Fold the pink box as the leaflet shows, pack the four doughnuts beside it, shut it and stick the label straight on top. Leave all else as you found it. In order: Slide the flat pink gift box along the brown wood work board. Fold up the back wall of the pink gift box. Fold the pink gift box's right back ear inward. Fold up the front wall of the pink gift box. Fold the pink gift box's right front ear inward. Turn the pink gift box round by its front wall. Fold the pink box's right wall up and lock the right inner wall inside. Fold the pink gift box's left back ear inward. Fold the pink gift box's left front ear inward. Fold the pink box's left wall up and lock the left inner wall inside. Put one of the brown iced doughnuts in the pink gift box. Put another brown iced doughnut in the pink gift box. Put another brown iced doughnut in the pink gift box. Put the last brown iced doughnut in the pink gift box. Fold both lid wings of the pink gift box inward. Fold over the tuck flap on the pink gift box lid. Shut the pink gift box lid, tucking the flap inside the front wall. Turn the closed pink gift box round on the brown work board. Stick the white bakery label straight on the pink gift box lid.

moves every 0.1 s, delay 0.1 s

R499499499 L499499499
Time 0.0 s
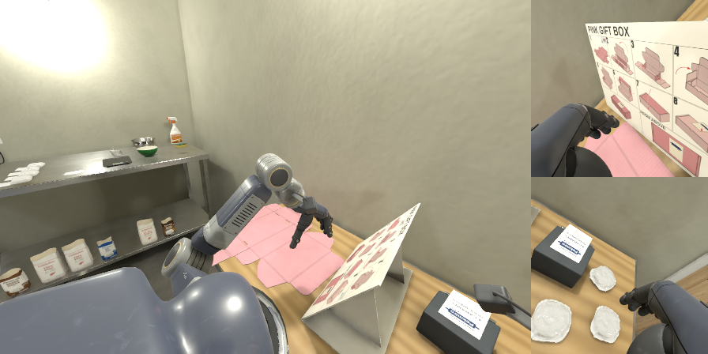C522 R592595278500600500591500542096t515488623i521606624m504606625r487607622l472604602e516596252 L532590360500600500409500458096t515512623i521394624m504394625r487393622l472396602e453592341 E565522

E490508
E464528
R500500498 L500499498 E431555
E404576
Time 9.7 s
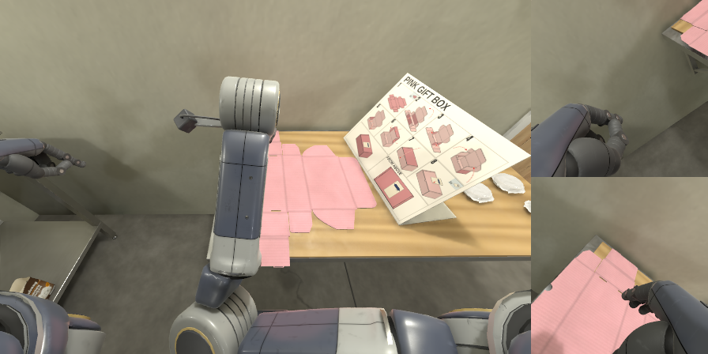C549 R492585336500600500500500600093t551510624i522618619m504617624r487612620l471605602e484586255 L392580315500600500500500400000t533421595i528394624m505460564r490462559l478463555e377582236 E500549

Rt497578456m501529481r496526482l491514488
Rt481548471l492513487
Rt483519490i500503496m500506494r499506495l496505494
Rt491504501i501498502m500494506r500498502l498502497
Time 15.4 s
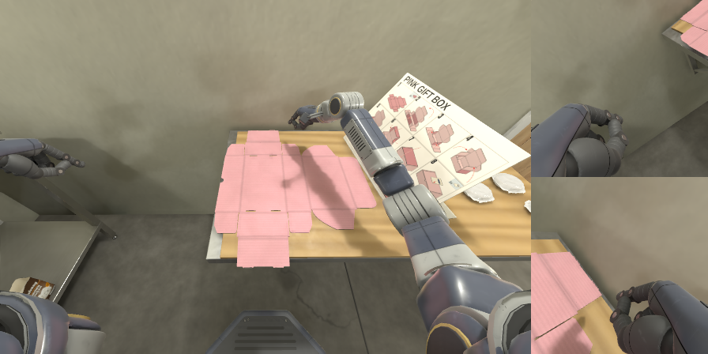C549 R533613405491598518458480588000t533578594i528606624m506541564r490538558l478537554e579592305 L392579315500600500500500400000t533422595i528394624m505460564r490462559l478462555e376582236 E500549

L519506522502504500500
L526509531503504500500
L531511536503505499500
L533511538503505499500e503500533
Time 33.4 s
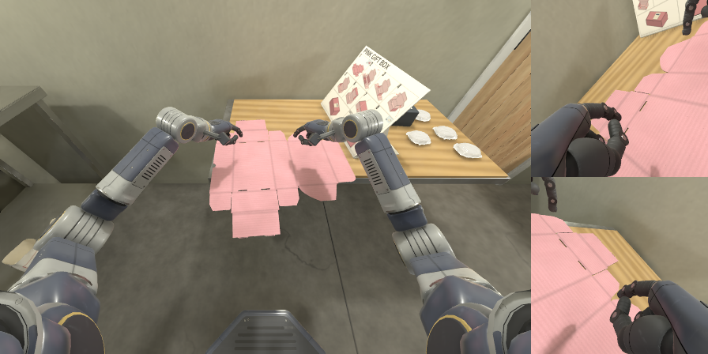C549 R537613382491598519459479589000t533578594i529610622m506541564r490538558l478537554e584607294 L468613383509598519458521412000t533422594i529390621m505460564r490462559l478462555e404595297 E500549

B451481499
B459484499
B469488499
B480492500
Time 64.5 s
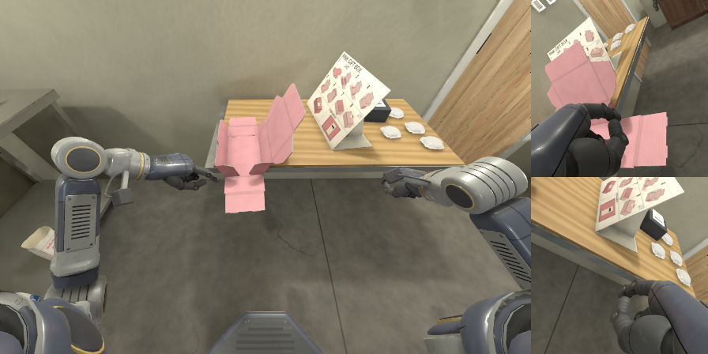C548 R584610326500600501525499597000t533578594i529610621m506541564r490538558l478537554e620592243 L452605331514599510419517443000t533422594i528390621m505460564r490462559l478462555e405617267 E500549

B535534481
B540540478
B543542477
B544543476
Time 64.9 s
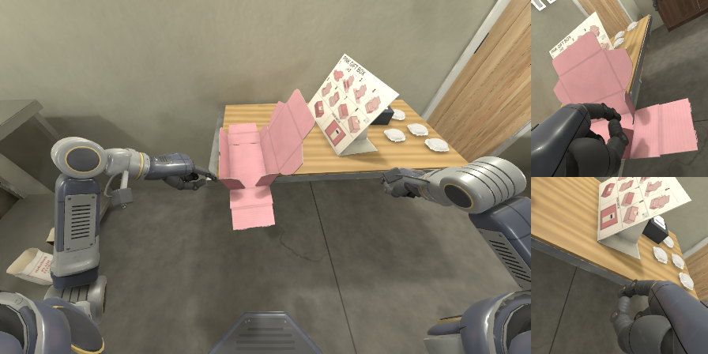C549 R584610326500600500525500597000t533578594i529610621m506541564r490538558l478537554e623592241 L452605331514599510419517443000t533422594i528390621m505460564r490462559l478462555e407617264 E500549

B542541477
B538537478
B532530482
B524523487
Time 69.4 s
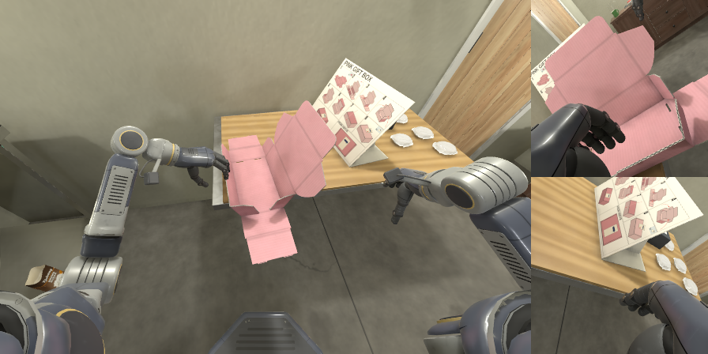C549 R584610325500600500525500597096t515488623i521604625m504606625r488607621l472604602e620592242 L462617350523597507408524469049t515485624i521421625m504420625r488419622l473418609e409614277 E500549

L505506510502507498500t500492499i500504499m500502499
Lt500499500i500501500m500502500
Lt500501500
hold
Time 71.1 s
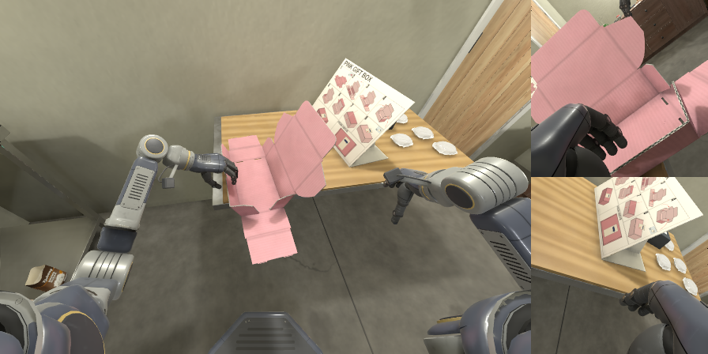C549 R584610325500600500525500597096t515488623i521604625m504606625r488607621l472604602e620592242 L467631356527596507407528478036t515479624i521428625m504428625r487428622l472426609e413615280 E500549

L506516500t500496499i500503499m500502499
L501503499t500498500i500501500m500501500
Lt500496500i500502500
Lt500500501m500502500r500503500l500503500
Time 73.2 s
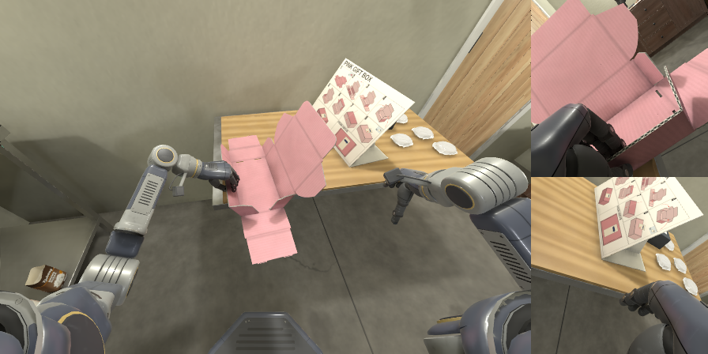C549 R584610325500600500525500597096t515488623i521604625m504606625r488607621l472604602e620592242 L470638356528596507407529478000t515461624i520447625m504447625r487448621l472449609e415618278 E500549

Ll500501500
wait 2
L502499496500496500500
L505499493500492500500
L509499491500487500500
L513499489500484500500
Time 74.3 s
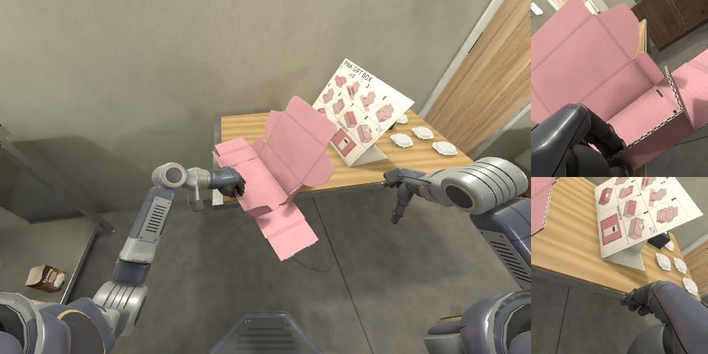C549 R584610325500600500525500597096t515488623i521604625m504606625r488607621l472604602e620592242 L477638351525596515418529451000t515461624i520448624m504447625r487448621l472449610e422627266 E500549

L517499492500483500500
L518500492500483500500
L518500493500482500500
L518500495500482500500
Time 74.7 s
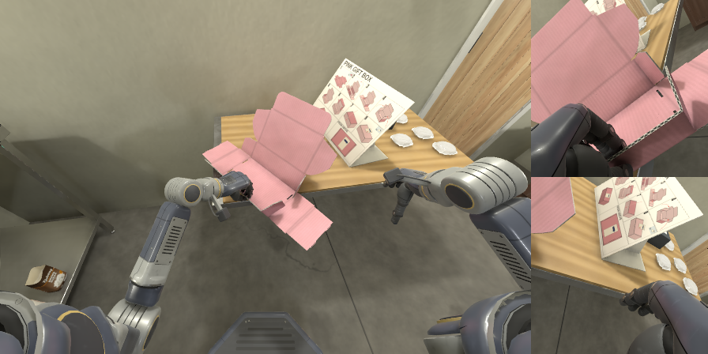C549 R584610325500600500525500597096t515488623i521604625m504606625r488607621l472604602e620592242 L485637348520596521433529431000t515461624i521448625m504447625r488448622l472449609e430631258 E500549

L518500496500483500500
L518500497500483500500
L518499498500482500500
L518499499500482500500
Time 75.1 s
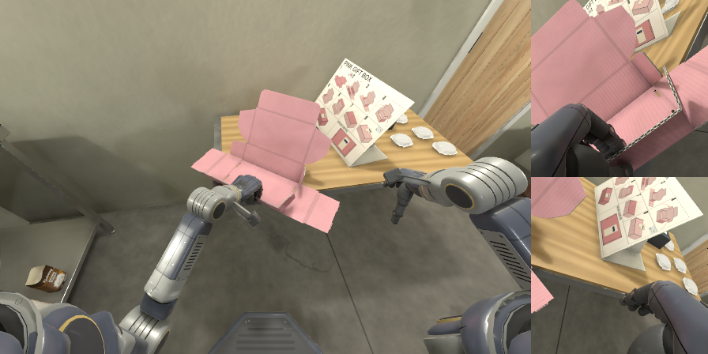C549 R584610325500600500525500597096t515488623i521604625m504606625r488607621l472604602e620592242 L493638346514596525453528417000t515461624i521447625m504447625r488448621l473450609e435633255 E500549

L518500500500482500500
L518500501500482500500
L518499502500482500500
L517499502501483500500
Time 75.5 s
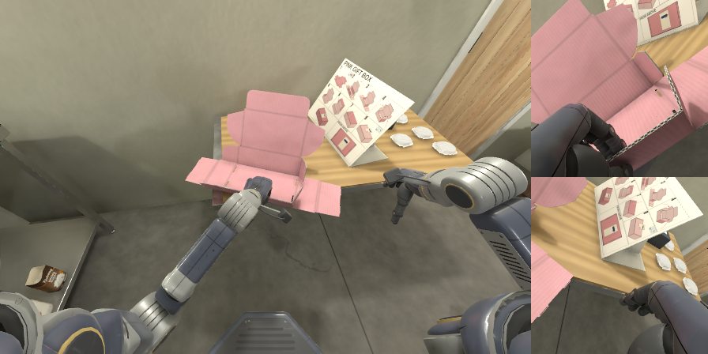C549 R584610325500600500525500597096t515488623i521604625m504606625r488607621l472604602e620592242 L501638347507596527476528407000t515461624i521448625m504447625r488448622l473450609e438632262 E500549

L513500502501486500500t501485494i500505498e510492526
L509500502500489499500
L504499501
L501499500500498500500
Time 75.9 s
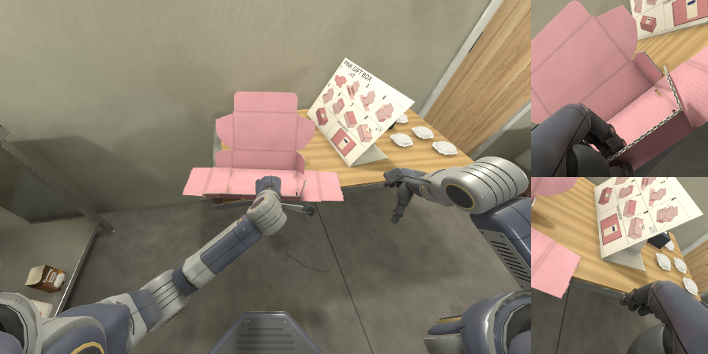C549 R584610325500600500525500597096t515488623i521604625m504606625r488607621l472604602e620592242 L507637348501596529496529404000t515461624i521448625m504447625r488448622l473450609e442629273 E500549

hold
L499500499
Rt500504501i500496501m500496500r500495500l500497502 Lt501489496i499503499m500503499r500502499
Rm500495500 Lt500496499i500501500m500501500r500501500
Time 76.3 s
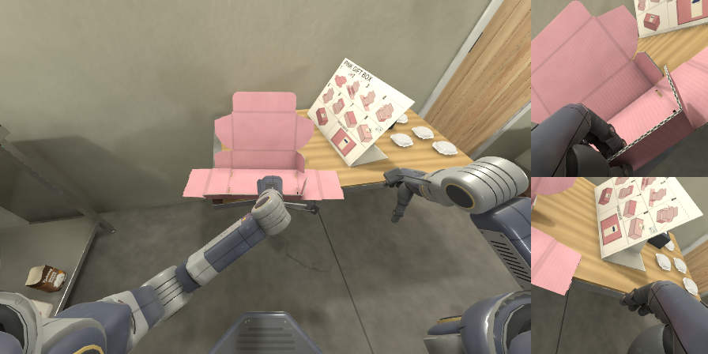C549 R584610325500600500525500597096t515488623i521604625m504606625r488607621l472604602e620592242 L507637348500596529497529404000t515461624i521448625m504447625r488448622l473450609e443628273 E500549

Rt500504501i499500500m500500501 Lt500501500i500499500m500499500r500499500l500499500
Rt500510502i500501500m500499500 Lt500502500i500498500m500498500r500498500l499498500
Rt500501500i500503499m500498500 Lt500503500i500497500m500497500r500496500l500496500
Rt500506501m500499500 Lt500504500i500496500m500496500r500495500l500495500
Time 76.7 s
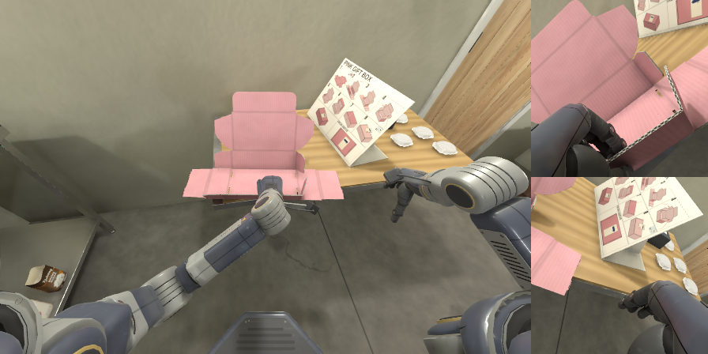C549 R584610325500600500525500597093t515494625i521600626m504604626r488602621l472601604e620592242 L507637348500596529497529404002t515463624i521446625m504446625r488447622l473449609e443628273 E500549

Rt500512502i500495501m500497500 Lt500511500i500488500m500487500r500488500l500486500
Rt500497500i500501500m500499500 Lt500516500i500482500m500486499r500485500l499481501
Lt500513500m500485500
Ri500503499 Lt500507500r500490500l500489500
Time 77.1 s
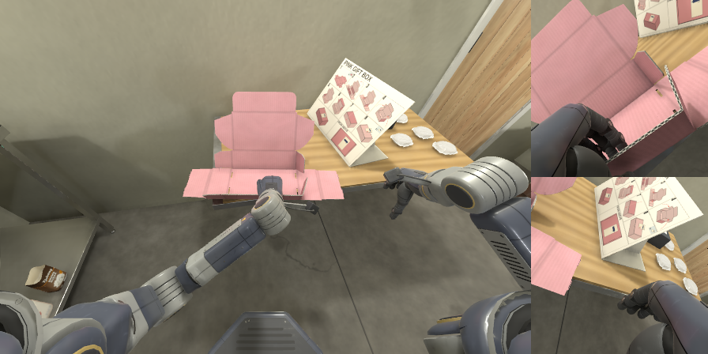C549 R584610325500600500525500597082t515502626i521598626m504600626r488602621l472601604e620592242 L507637348500596529498529404024t515474624i521434625m504434625r488435622l472435609e443628273 E500549

hold
hold
hold
Ll500499500
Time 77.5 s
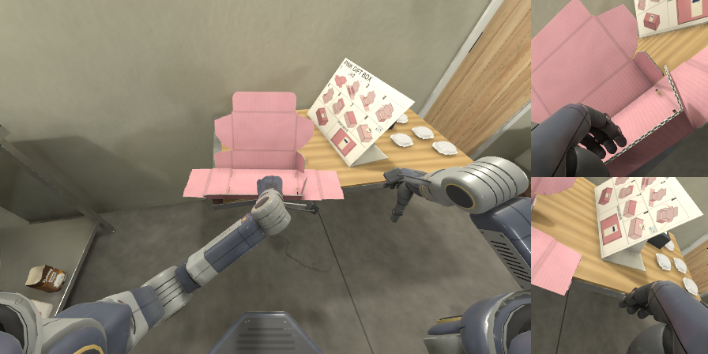C549 R584610325500600500525500597093t515493625i521601626m504601626r488602621l472601604e620592242 L507637348500596529498529404040t515481624i521426625m504426625r488425622l472424609e443628273 E500549

R499501499501500500500t500495499i500504499m500505500r500505500l500503498 L499497498
R497508499507497500500i500505499m500506500 L499486492501500500500
R493516498513494500500t500496499 L499474486502500500500
R490522498517493499500 L500468483502500500500
R488523501517493499500t500499500e470528455 L499469485502500500500t500496500i500503500m500504500r500504500l500504500
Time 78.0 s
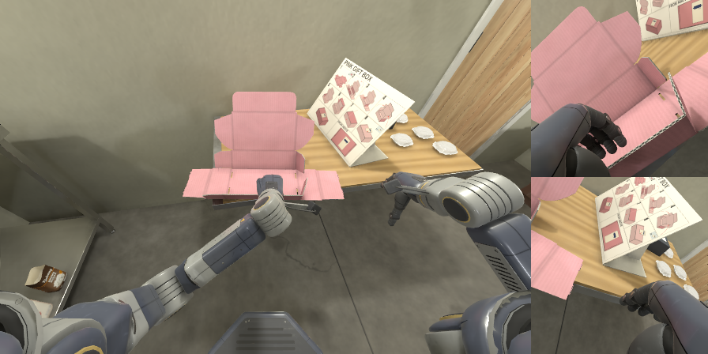C549 R583614325500599510521490597096t515489623i521605625m504606626r487607621l472602604e616599234 L507632345500595530498530405040t515481624i521426625m504426625r488425622l472423609e443628274 E500549

R489516504513495499500e502483469 L495479492501502500500t500495500i500504500m500505500r500505500
R492511502508497500500e533438485 L491489499499504501500t500495500i500504500m500505500r500505500l500505500
R495510499505497501500e528445492 L490494502498505501500t500496500i500504500m500504500r500505500l500504500
R495509498505497501500e507479492 L490494502498505501500t500499500i500499500m500501500
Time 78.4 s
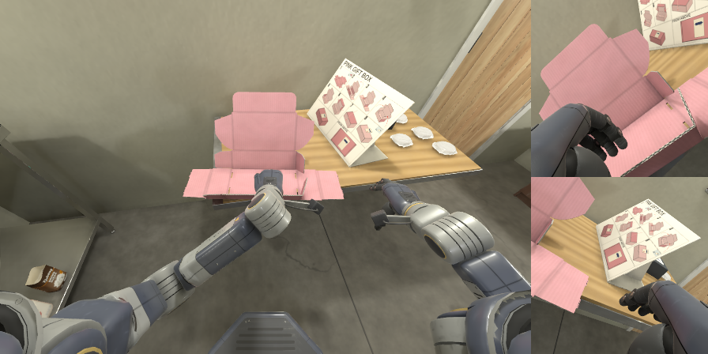C549 R579622328500596529514471595096t515488623i521604625m504606626r488607621l472601604e616593221 L506623342501595531495531405031t515476624i521430625m504430625r488430622l472427609e444627277 E500549

R495507500505498500500e500496494 L490493501499505500500t501489497i500505499m500503499l500502500
R495507500505498500500e502492498 L490493501499505500500t500499500i500502500m500501500
R495510501507498500500e505487499 L487493503498507501500t500492498i500504499m500503499
R493515502510497500500e504489500 L482490506497510502500t499504501i500500501m500500501
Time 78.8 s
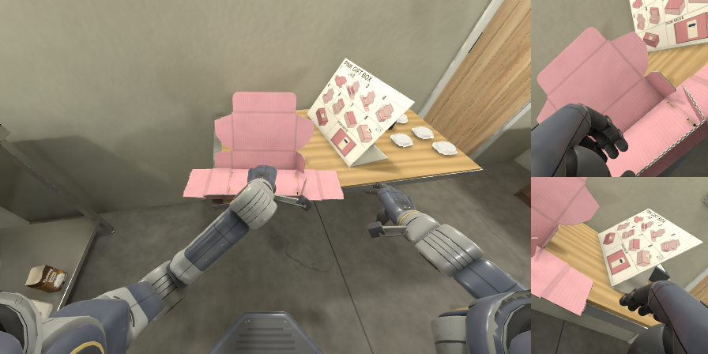C549 R577625328498593536510465593096t515488623i521604625m504606626r488607621l472601604e618586218 L502620343502596529487529405021t516469623i521434625m504433625r488433622l473430609e441627276 E500549

R490518503512495500500e502495502 L478487508497512502500
R489519503512494500500e500502503 L478489512497512502500
R489519503512494500500e498509503 L481493516497512502500
R490519504512495500500e496514504 L484495519497512502500
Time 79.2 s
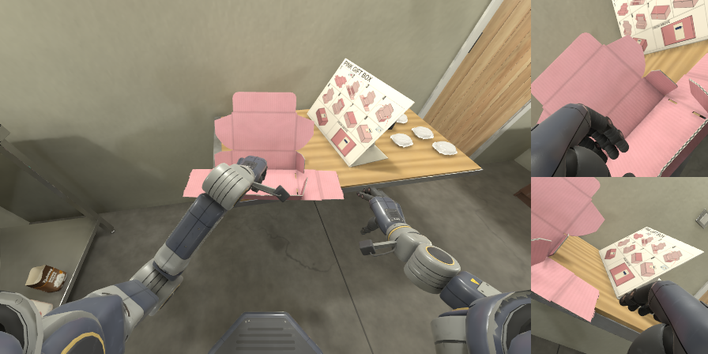C549 R574633330495586550504450587096t515488623i521604625m504606626r488607621l472601604e619584219 L494616347503597524471524407024t515472624i521434626m504433626r488433622l473431609e436625278 E500549

R490519505513495500500e494518504 L486497522496513502500
R489519505513495499500e493520506 L489500524496513502500
R488520506514494499500e497517515 L491505525496513502500
R487522507516493500500e503511531 L493512525496515502500
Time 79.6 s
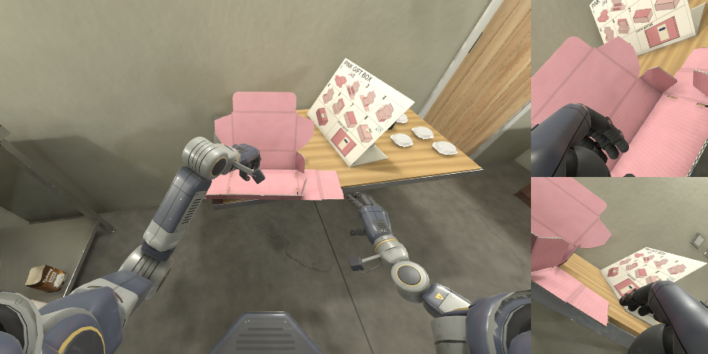C549 R569642332491576564498435576096t515488623i521604625m504606626r488607621l472601604e617591220 L488615356504598517452517414025t515473624i521434626m504433626r488433622l473431609e431620285 E500549

R487523508517493500500e502513538 L495520523496517502500
R489520508517492500500e497516534 L497526518496517502500
R492514506514493500500 L500529513496517502500
R496506502508496500500 L502530508496517503500
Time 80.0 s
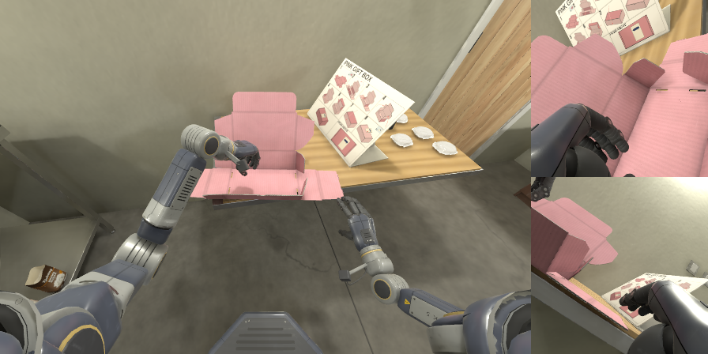C549 R564651336484558580490419558096t515488623i521604625m504606626r488607621l472601604e617597234 L486623366504599509433509427025t515473624i521434626m504433626r488433622l473431609e428616289 E500549

L503531506496517503500
L503531506496517503500
L503526505496514502500
L501514502498507501500
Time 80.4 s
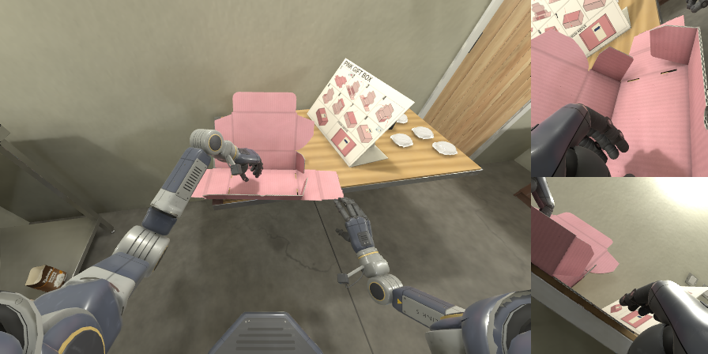C549 R563653337481553583488415551096t515488623i521604625m504606626r488607621l472601604e616600237 L487637369501600502416502446025t515473624i521434626m504433626r488433622l473431609e430613293 E500549

L500503499500502500500
hold
hold
hold
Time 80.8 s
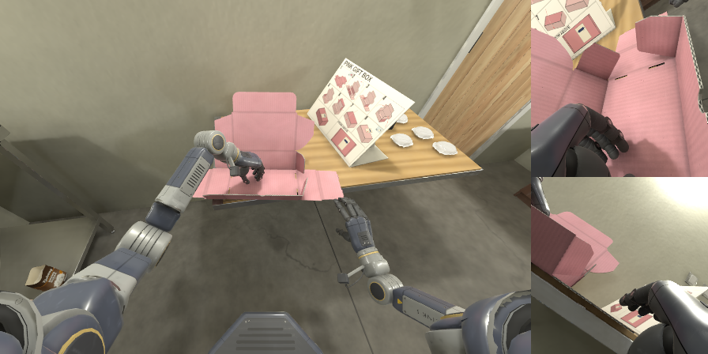C549 R563653337481553583488415551096t515488623i521604625m504606626r488607621l472601604e616599237 L488641370500600500412500452025t515473624i521434626m504433626r488433622l473431609e430612294 E500549

R499511502503501501500 L500512499
R499524504506502501500 L500522499
R498529504507502501500 L500517499
R499527506506502501500 Li500498500m500499500
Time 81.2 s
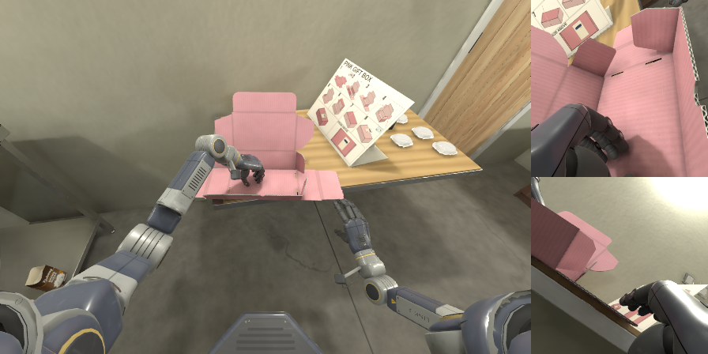C549 R563658339482549585490413548096t515488623i521604625m504606626r488607621l472601604e613604240 L488644370500600501412501452024t515474624i521435625m504434625r488433622l473431609e431613293 E500549

R499519516505502501500 L499510499
R499508525504501501500e485515516 Lt500500501m499499500
R500495519 Lm499498500
R500484508498500500500 Lt500497500i499500500m499500500
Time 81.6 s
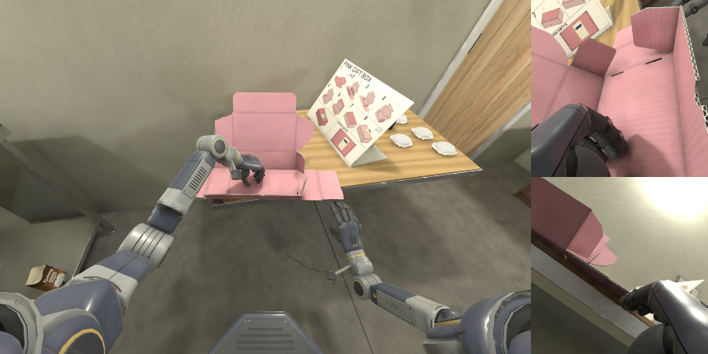C549 R563666346483541590492409540096t515488623i521604625m504606626r488607621l472601604e605613248 L488645371500600501412500452024t515474624i521434625m504434625r488433622l473431609e431613294 E500549

R498471501492502502500 Lt500492498i499504499m500502499
R494464499488504505500 Lt500488497i500506499m501504499
R490466500488503506500e510489476
R488473502491501506500m500501499
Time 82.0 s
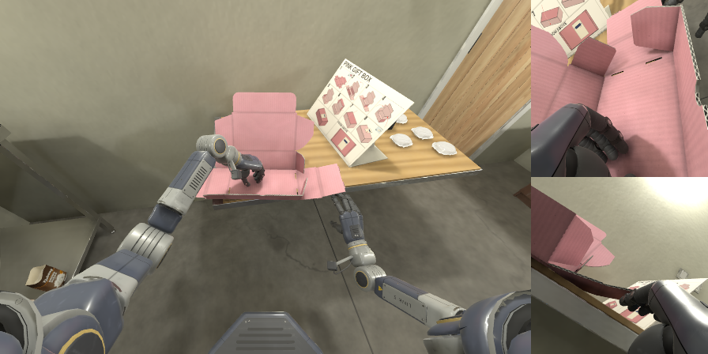C549 R562655347484549585497413550096t515488623i521604625m504606626r488607621l472601604e610608243 L488645371499600500412500452022t516473624i521436624m504435624r488433622l473431609e431613294 E500549

R488477503492501506500 Lt500492498i500501500m500499500
R488478504492502506500 Lt500496499i500499500
R482476505491502507500 Lt500500501i500496501m500498501
R477472506490503508500i501503499 Lt500502501
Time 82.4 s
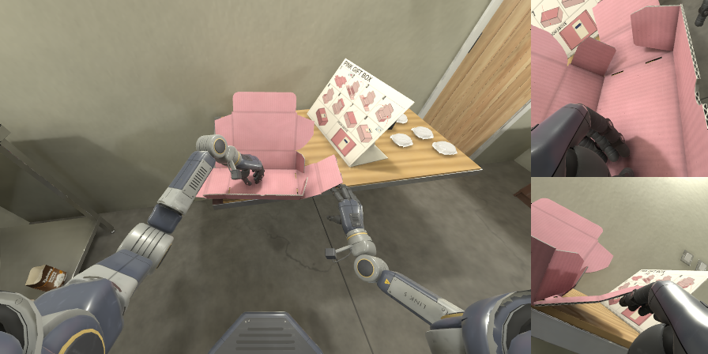C549 R557645348481559578506421561096t515488623i520603625m504606625r488607621l472601604e610607236 L488645371500600500412500452013t515467622i521441623m504437624r488433622l473431609e431613294 E500549

R472471506490503510500i501504499e492510509 Lt500504502i500494502m500497501
R468473506489502511500e503499529 Lt500505502
R465478504487501512500i501503499e505497538 Lt500506502
R465484501488501513500e499500535
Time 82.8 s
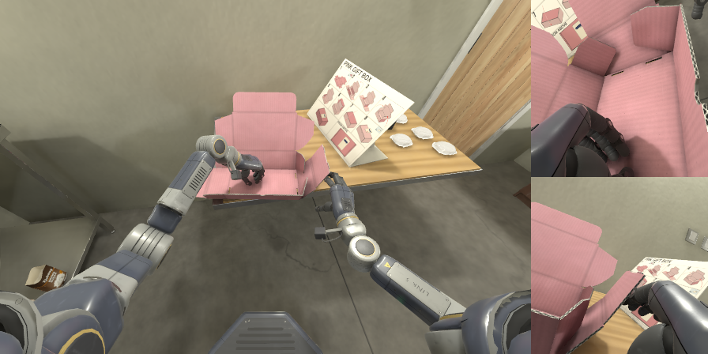C549 R545633351474567570520433572096t515488623i521606624m504607625r488607621l472601604e608611240 L488645371500600501412500452013t515466622i521440624m504436624r488433622l473431609e431613294 E500549

R469489502490500511500e495503529 Li500495501
R481494512494500506500e494504525
R493499522498500502500e494502523
R498501527i501499500e495500522
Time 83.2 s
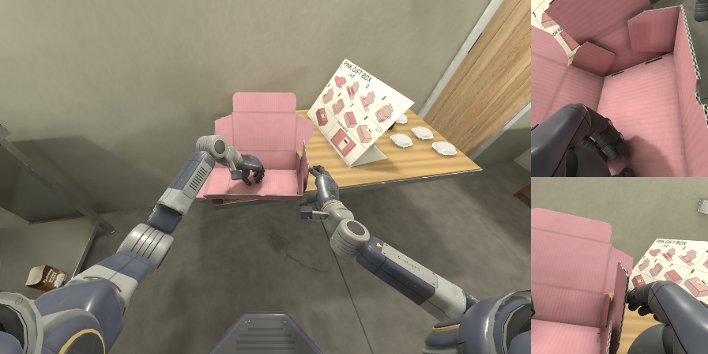C549 R533628353464572560529448580096t515488623i521608623m504607625r488607621l472602604e606612253 L488645371500600501412501452015t515466623i521438624m504435624r488433622l473431609e431613294 E500549

R497500524500498499500e498496522
R495497515500494495500e506485522
R493496507500490492500i501499501e513477521
R493497503500490491500e512477518
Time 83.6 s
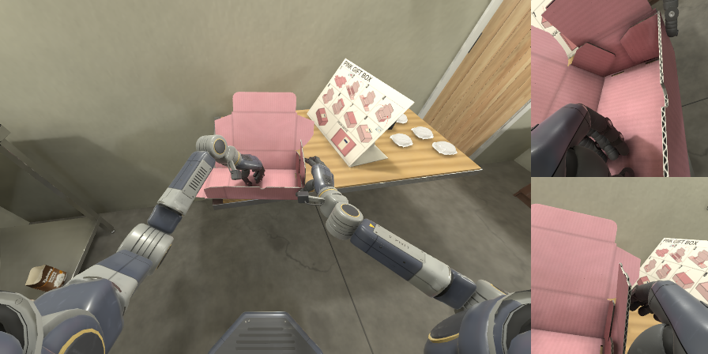C549 R531628362463573557525448582096t514486622i521607623m504607625r488607621l472602604e606609263 L488645371500600501412500452015t516467623i521438624m504435624r488433622l473431609e431613294 E500549

R493498501500492492500t501503501e508480516 Lt500506502
R493499501500493492500t501504501e506481515
R492499501500492491500e505481516
R491499500500492491500t501505502
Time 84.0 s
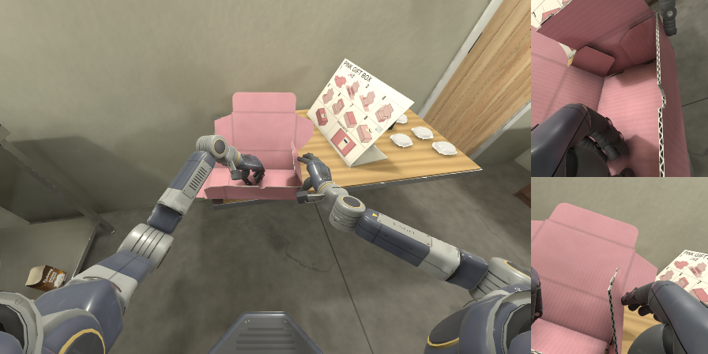C549 R529627363465578553508446584096t515485622i520606624m504607625r488607621l472602604e610600270 L488645371500600501412500452016t515467623i521437624m504435624r488433622l473431609e431613294 E500549

R491499499501492491500t500506502
R491499499501492490500i503499500
R491500499501492490500t500507502
R491500498502492491500
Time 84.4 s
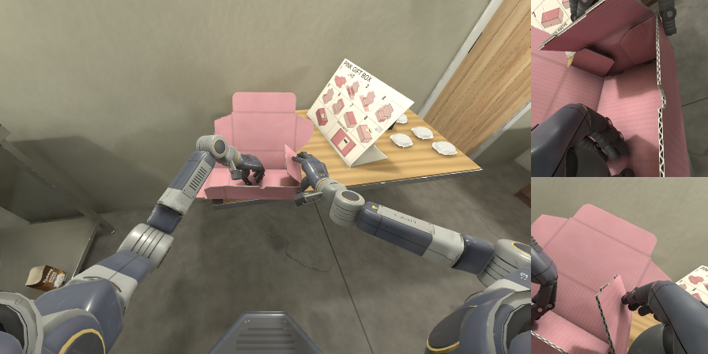C549 R527627363471582550491446584096t515485622i520607624m504607625r488607621l472602604e612592276 L488645371500600501412500452016t515467623i521437624m504435624r488433622l473431609e431613294 E500549

R492500498502492492500t500507502i503498501
R492500498502492492500t500508502i503497501
R493501498502493493500i503495501
R495501499502496496500i502494502
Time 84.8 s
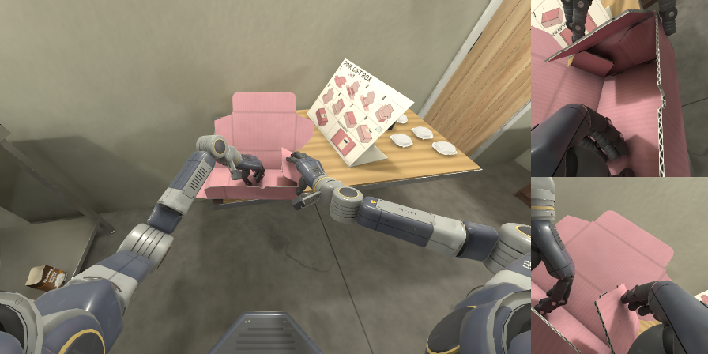C549 R524626362476584549476445580096t515486622i521607623m504607625r488607621l472602603e612586280 L488645371500600501412500452016t515467623i521437624m504434624r488433622l473431609e431613294 E500549

R497501500501498498500t501508502i501493502
Rt501509502i501491503
Ri501491502
R498501499t500507502i501490503
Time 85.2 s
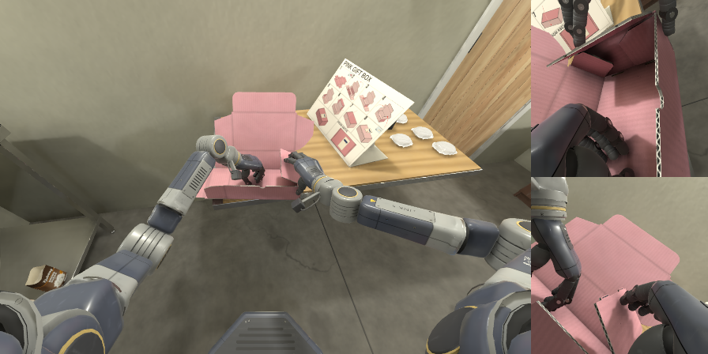C549 R523626362477584550471445578096t515487622i521604624m504607625r488607621l472602603e612585281 L488645371500600501412500452016t515467623i521437624m504434624r488433622l473431609e431613294 E500549

Rt499504501i501490503
Rt499503500i501489502
Ri501490502
hold
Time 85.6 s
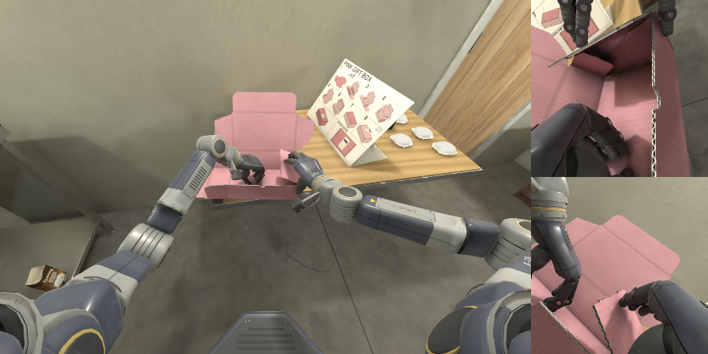C549 R523626362477583550471445578096t515489623i521601626m504607625r488607621l472603603e612585281 L488645371500600501412500452016t515467623i521437624m504434624r488433622l473431609e431613294 E500549

hold
Rt499503501i500492502 L497489496499494497500i500496501m500499501r500499500
Rt499504501 L495469494499489494500t500509502i500494502m500496501r500497500l500497500e491503494
Rt499504501 L494453495501487492500t500509501i500492501m500493501r500494500l500494500e490500497
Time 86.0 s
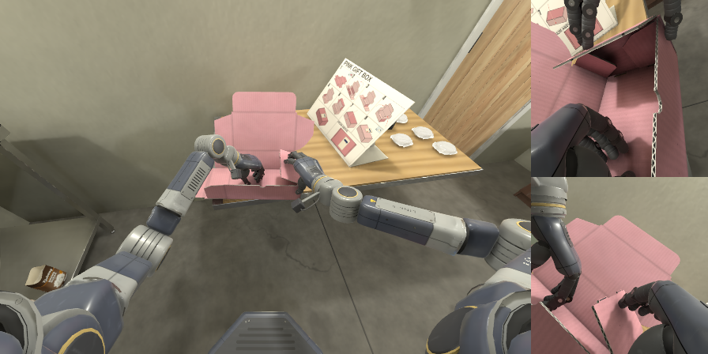C549 R523626362477583550471445578096t516488622i521599626m504607625r488607621l472603603e612585280 L488641369503600500415502447023t515471624i521434625m504434625r488433622l473430609e431613292 E500549

L495451494501487492500t500508500i500493500m500493500r500493500l500493500e493498499
L497451496500486492500e496495502
L498452499500486492500e497492506
L499452503500487492500i500499500
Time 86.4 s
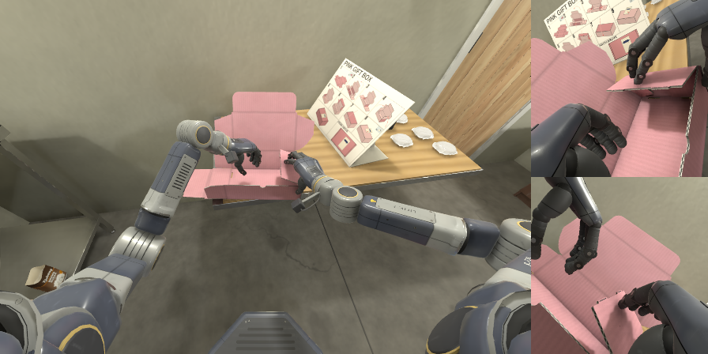C549 R523626362477583550471445578096t515489622i521599626m504607625r488607621l472603603e612585280 L487620368515599503429512431039t515480625i521426625m504426625r488425622l473423609e428613292 E500549

L501453506500487492500
L504454511500487492500
L505456516500487492500
L506457520500487492500
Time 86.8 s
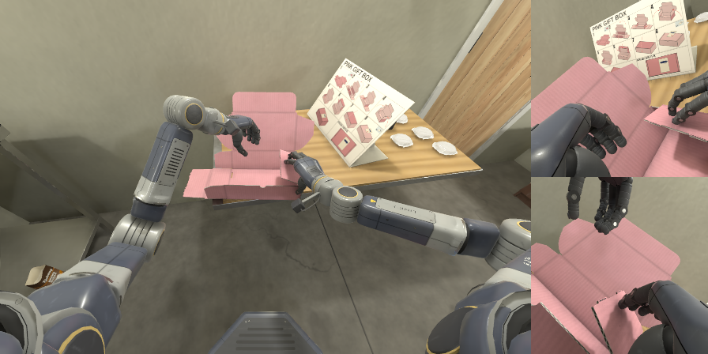C549 R523626361477583550471445578096t515489623i521599626m504607625r488607621l472603603e612585280 L488600372526596507446520418039t515480624i521426625m504426625r488425622l473423609e428607297 E500549

Ri500493501 L508458522500487492500
Ri500494501 L510461526501487492500
L511465530501487492500
L512475535500487493500
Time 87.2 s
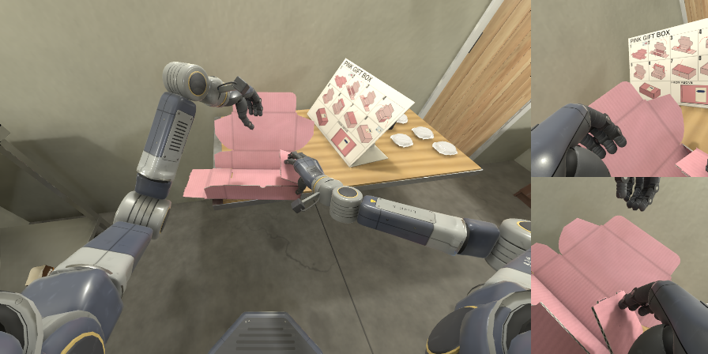C549 R523626361477583550471445578096t515489623i521599626m504607625r488607621l472603603e612585280 L492582383535593513466525410039t515480624i521426625m504426625r488425622l473423609e433597306 E500549

Ri501493501 L513484541500486493500
L514496544501486492500
Rt499503501i501493502 L515506545501486492500e519486507
Ri500492502 L515512545501486492500
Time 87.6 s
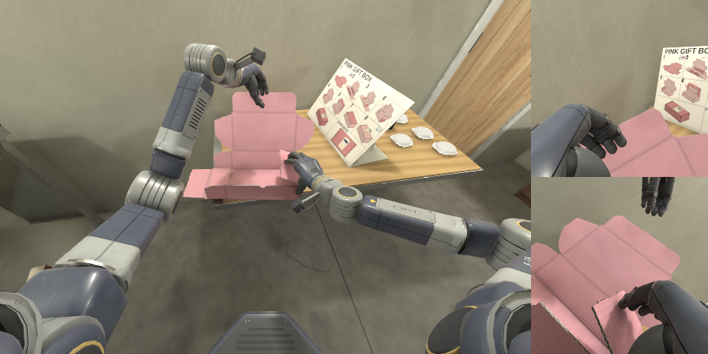C549 R523626361477583550471445578096t515489623i521599626m504607625r488607621l472603603e612584280 L499577401542588520488527405039t515480624i521426625m504426625r488425622l473423609e441587312 E500549

Ri500493502 L514514544501487492500
L514514542501487493500
L513514540501487494500
Ri501494501 L508519520502491495500
